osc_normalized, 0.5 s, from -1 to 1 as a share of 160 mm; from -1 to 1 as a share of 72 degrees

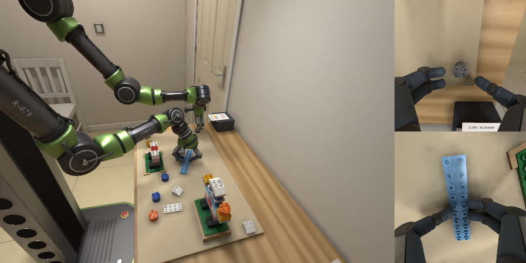R 527 4 19, -4 1 -100, -92 38 4, 21, tips 0 -19 128, 12 19 131, -12 19 131. L 636 250 50, 0 -1 -100, 3 100 -1, 48, tips 0 33 129, 12 -32 130, -12 -32 130. Base. Camera 409 -617 601, 21 81 -55, 97 -22 5

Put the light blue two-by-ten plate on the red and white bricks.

[-0.001, -0.001, 0.063, 0.000, 0.000, 0.000, 0.90, 0.000, 0.016, -0.006, 0.000, -0.010, -0.002, 0.000, 0.000, 0.000, 0.000, 0.000, 0.000, 0.000, 0.000, 0.000, 0.24, 0.000, 0.000, 0.000, 0.000, 0.000, 0.000, 0.000, 0.000, 0.000, 0.000, 0.000, 0.000]
